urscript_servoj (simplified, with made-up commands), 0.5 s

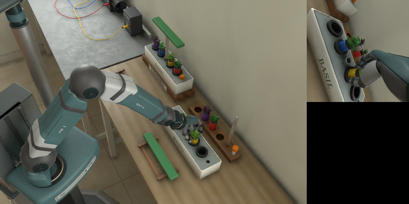R joints -55 32 112 -7 -35, 401 477 102, 39 -4 -92, 14 99 2, 31, tips 15 22 125, 21 68 126, 4 69 126. Torso joints 666. Base. Camera 661 -203 1154, -37 54 -76, 82 57 0
servoj([-0.9610, 0.5509, 1.9494, -0.1174, -0.6049])
rq_move(172)
set_thumb([0.015, 0.022, 0.125])
set_index([0.021, 0.068, 0.126])
set_middle([0.004, 0.069, 0.126])
set_torso([0.666])
set_base([0.000, 0.000, 0.0000])

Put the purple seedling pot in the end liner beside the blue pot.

rq_move(146)
set_thumb([0.016, 0.019, 0.125])
set_index([0.021, 0.074, 0.126])
set_middle([0.004, 0.075, 0.126])
set_base([0.000, 0.000, 0.0004])
